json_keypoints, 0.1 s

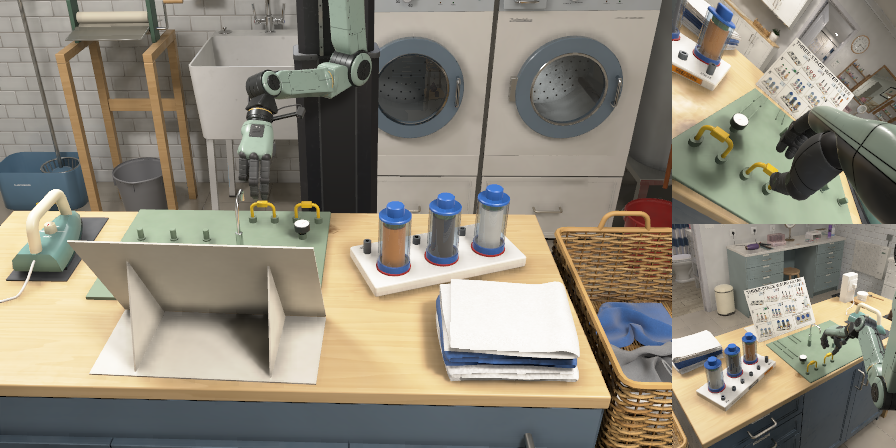R 454 -214 960, 17 -8 -98, 98 -11 18, 33, tips 19 30 149, 31 83 150, 9 83 150, -13 49 80. Camera 1926 -94 1725, -86 3 -51, 5 100 -2
{"arm": {"points": [433.7, -204.1, 1078.1, 428.1, -211.1, 955.5, 480.3, -216.9, 965.0], "thumb": [18.9, 30.1, 148.6], "index": [30.5, 82.7, 149.7], "middle": [8.6, 82.5, 149.6], "ring": [-13.2, 48.5, 79.9]}}

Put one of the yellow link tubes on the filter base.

{"arm": {"points": [433.3, -205.4, 1073.3, 426.8, -212.7, 950.7, 479.3, -218.5, 960.0], "thumb": [19.0, 30.0, 148.6], "index": [31.2, 82.7, 149.7], "middle": [8.6, 82.7, 149.7], "ring": [-13.2, 48.1, 79.2]}}
